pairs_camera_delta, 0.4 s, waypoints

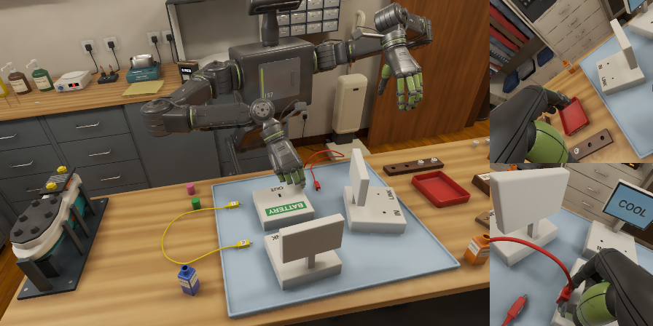R 157 51 844, 38 72 59, 21 55 -81, 5, tips 16 32 125, 16 60 126, 6 44 67, -10 42 60, -22 40 54. L 423 -185 856, 8 82 57, -17 -55 82, 96, tips 15 12 123, 21 -106 124, 4 -106 125, -13 -107 122, -28 -104 102. Base. Camera 612, -9 -82 -57

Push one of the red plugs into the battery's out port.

R: position x=-1 y=+0 z=+0 rotation rx=+0.0 ry=-0.1 rz=+0.0 grip=-5 thumb thumb_x=+0 thumb_y=+6 thumb_z=-1 index index_x=+1 index_y=-6 index_z=-2 middle middle_x=+0 middle_y=+0 middle_z=+0 ring ring_x=+0 ring_y=+0 ring_z=-1 little little_x=+1 little_y=+1 little_z=-1 | L: position x=+0 y=+0 z=+0 | base forward=-1 left=+1 turn_left=+0.0
